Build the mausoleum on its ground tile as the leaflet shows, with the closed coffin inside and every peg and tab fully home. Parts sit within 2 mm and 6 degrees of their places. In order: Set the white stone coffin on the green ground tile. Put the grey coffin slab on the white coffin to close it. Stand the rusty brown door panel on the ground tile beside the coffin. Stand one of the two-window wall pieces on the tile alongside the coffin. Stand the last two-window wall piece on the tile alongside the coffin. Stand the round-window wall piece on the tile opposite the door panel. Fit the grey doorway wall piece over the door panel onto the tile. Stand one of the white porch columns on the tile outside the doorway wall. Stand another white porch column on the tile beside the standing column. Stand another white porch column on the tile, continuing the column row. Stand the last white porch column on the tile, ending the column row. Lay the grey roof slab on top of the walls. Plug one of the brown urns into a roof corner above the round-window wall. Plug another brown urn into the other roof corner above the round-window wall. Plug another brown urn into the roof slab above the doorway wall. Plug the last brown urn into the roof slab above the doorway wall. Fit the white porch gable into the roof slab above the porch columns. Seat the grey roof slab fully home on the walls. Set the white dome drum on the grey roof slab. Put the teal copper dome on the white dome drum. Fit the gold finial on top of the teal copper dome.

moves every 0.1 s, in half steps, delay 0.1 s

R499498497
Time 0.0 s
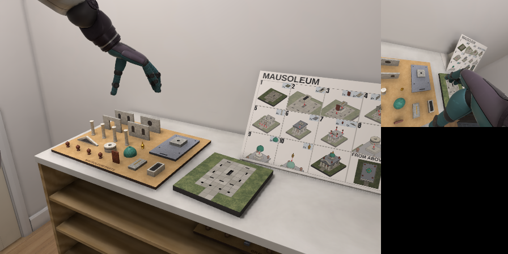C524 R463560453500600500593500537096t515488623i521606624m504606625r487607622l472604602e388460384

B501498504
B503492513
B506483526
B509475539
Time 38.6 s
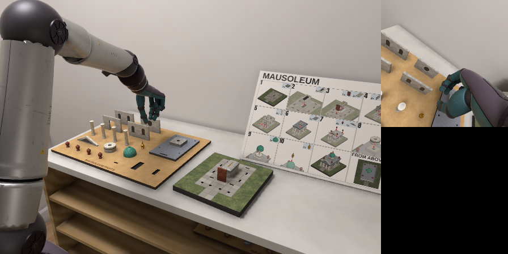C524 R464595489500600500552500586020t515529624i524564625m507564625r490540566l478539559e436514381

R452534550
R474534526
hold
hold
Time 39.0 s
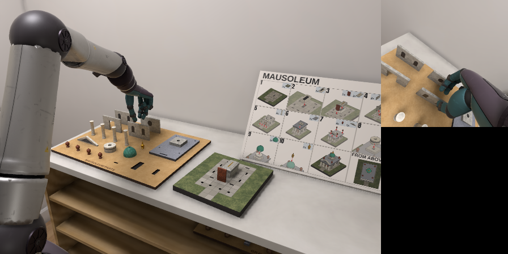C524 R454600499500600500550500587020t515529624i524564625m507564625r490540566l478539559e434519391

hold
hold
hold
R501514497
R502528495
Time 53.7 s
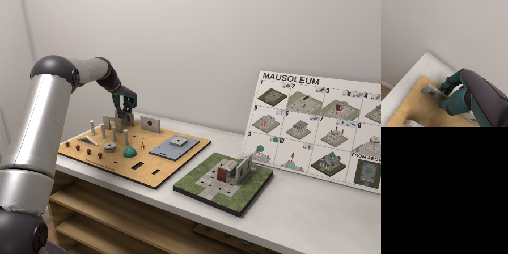C524 R435608531500600500550500587004t515536624i524555626m506555626r490540566l479539560e425542417

Rt500501499i500498499m500499499
Rt500508497i499497498m500497498r500500499l500500499
Rt501515495i498494498m500495497r500500497l500500497
Rt502517494i498492497m500492496
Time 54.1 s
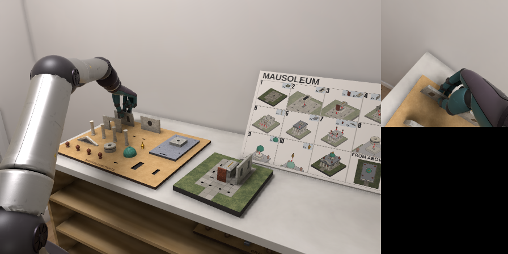C524 R435608531500600500550500587003t515536624i524554625m506554625r490540565l479539559e425542417

R500492496r500500497l501500497
R500484496t502516494i498491496r500500497
R502466495m499492496r500500497l501501498
R502446495r500500497l500500498
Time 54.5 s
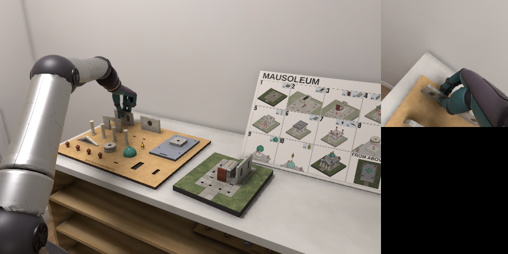C524 R435606530500600500550500587001t515538624i524553625m507554625r490540561l479540555e425542417

R510430483500494500500
R521418461500486500500r500501497l500500498
R538420435500474500500
R554432406500464500500e564408404
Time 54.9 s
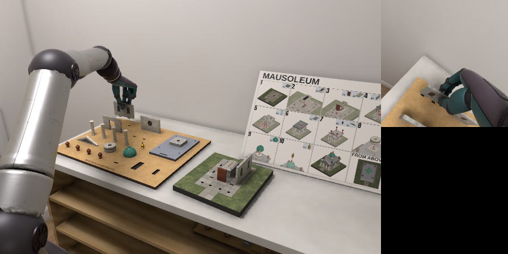C524 R437595526500600500545500589001t515538624i524553625m507554625r491540558l479540553e428535411

R564452387500456500500r499501499l500501499
R570472376502452499500
R570486371503452501500
R572496371503450501500r500502499l500501499
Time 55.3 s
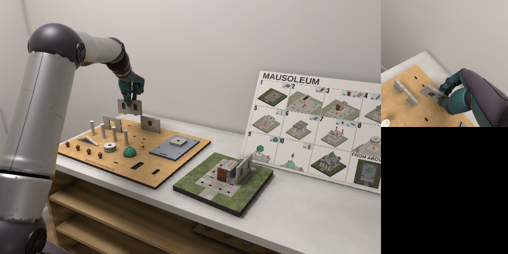C524 R447589511500600501525499597001t515538624i524553625m507554625r490541557l478541552e437524398

R575500373500450500500
R579504378500450500500
R585504382500450500500
R591506384501450502500
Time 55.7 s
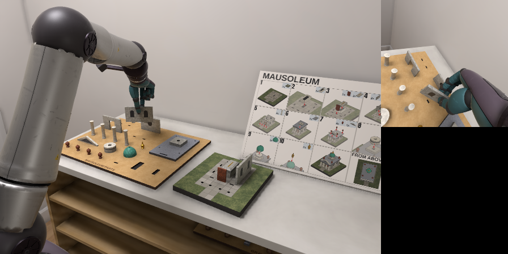C524 R459590492500600501498499600001t515538624i524553625m507554625r490543556l478542551e449516381

R597506388501450502500
R603506392503450501500
R607506397503450501500
R611506402503448501500
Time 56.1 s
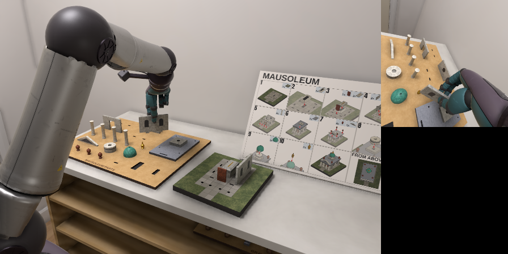C524 R476591473499600502469498595001t515538624i524553625m507554625r490543556l478542551e463517366

R613508408500448500500
R617508411500448500500
R618508414500450500500
R622508417501450502500e586562482
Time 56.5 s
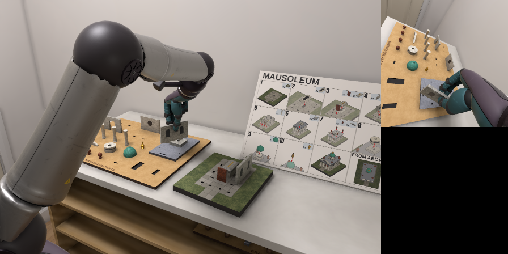C524 R494592459499600502444498583001t515538624i524553625m507554625r490543556l478542551e475523360

R622508419501450502500
R624512423500450500500
R614520431500456500500
R594534444500464500500
